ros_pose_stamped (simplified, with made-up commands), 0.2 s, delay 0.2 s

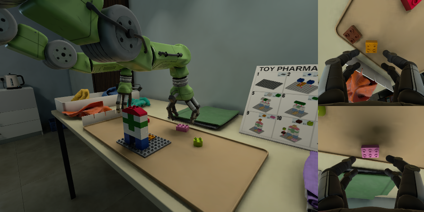R 618 -39 820, 23 7 -97, -28 96 0, 70, tips 18 -43 147, 18 43 147, -18 43 146, -18 -42 147. L 510 293 817, -10 10 -99, -70 -72 0, 54, tips 18 35 147, 18 -35 146, -18 -35 147, -18 34 147. Base. Camera 118 -455 1031, 63 74 -24, 75 -66 -3
right_pose: {position: {x: 0.6178, y: -0.0388, z: 0.8197}, orientation: {x: -0.143, y: 0.982, z: 0.017, w: 0.119}}
right_gripper: {position: 0.0701}
right_thumb: {thumb_x: 0.0184, thumb_y: -0.0429, thumb_z: 0.1466}
right_index: {index_x: 0.0184, index_y: 0.0432, index_z: 0.1467}
right_middle: {middle_x: -0.0184, middle_y: 0.0426, middle_z: 0.1464}
right_ring: {ring_x: -0.0184, ring_y: -0.0425, ring_z: 0.1466}
left_pose: {position: {x: 0.5102, y: 0.2931, z: 0.8166}, orientation: {x: -0.924, y: 0.376, z: 0.066, w: 0.027}}
left_gripper: {position: 0.0539}
left_thumb: {thumb_x: 0.0183, thumb_y: 0.0350, thumb_z: 0.1466}
left_index: {index_x: 0.0184, index_y: -0.0349, index_z: 0.1465}
left_middle: {middle_x: -0.0184, middle_y: -0.0350, middle_z: 0.1467}
left_ring: {ring_x: -0.0184, ring_y: 0.0345, ring_z: 0.1468}
base: {forward: 0.0000, left: 0.0000, turn_left: 0.000}

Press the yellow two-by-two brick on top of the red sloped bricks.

right_pose: {position: {x: 0.6176, y: -0.0396, z: 0.8000}, orientation: {x: -0.143, y: 0.982, z: 0.017, w: 0.119}}
right_gripper: {position: 0.0562}
right_thumb: {thumb_x: 0.0184, thumb_y: -0.0353, thumb_z: 0.1466}
right_index: {index_x: 0.0184, index_y: 0.0359, index_z: 0.1467}
right_middle: {middle_x: -0.0184, middle_y: 0.0354, middle_z: 0.1464}
right_ring: {ring_x: -0.0184, ring_y: -0.0353, ring_z: 0.1466}
left_pose: {position: {x: 0.5104, y: 0.2932, z: 0.8167}, orientation: {x: -0.924, y: 0.376, z: 0.066, w: 0.027}}
left_gripper: {position: 0.0540}
left_index: {index_x: 0.0184, index_y: -0.0346, index_z: 0.1464}
left_middle: {middle_x: -0.0184, middle_y: -0.0346, middle_z: 0.1470}
left_ring: {ring_x: -0.0184, ring_y: 0.0348, ring_z: 0.1469}
